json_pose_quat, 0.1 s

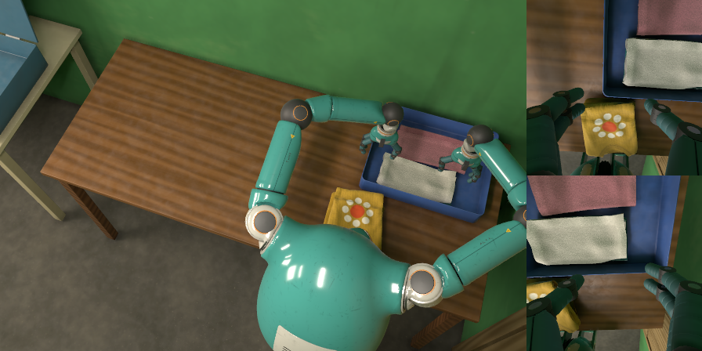R 529 -253 216, 1 0 -100, 7 -100 0, 81, tips 0 -50 146, 12 49 147, -12 49 147. L 507 10 212, 0 1 -100, 7 -100 -1, 80, tips 0 50 146, 12 -48 147, -12 -48 147. Base. Camera -440 -34 1775, 40 21 -89, 40 -91 -3
{"right": {"position": [0.529, -0.253, 0.216], "rotation": [0.002, -0.999, -0.034, -0.005], "gripper": 0.081, "thumb": [0.000, -0.050, 0.146], "index": [0.012, 0.049, 0.147], "middle": [-0.012, 0.049, 0.147]}, "left": {"position": [0.507, 0.010, 0.212], "rotation": [0.004, -0.999, -0.035, -0.001], "gripper": 0.080, "thumb": [0.000, 0.050, 0.146], "index": [0.012, -0.048, 0.147], "middle": [-0.012, -0.048, 0.147]}, "base": [0.000, 0.000, 0.000]}

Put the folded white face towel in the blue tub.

{"right": {"position": [0.505, -0.237, 0.229], "rotation": [0.002, -0.999, -0.034, -0.003], "gripper": 0.120, "thumb": [0.000, -0.073, 0.146], "index": [0.012, 0.070, 0.147], "middle": [-0.012, 0.067, 0.147]}, "left": {"position": [0.485, 0.031, 0.224], "rotation": [0.004, -0.999, -0.035, 0.001], "gripper": 0.121, "thumb": [0.000, 0.072, 0.146], "index": [0.012, -0.071, 0.147], "middle": [-0.012, -0.071, 0.147]}}
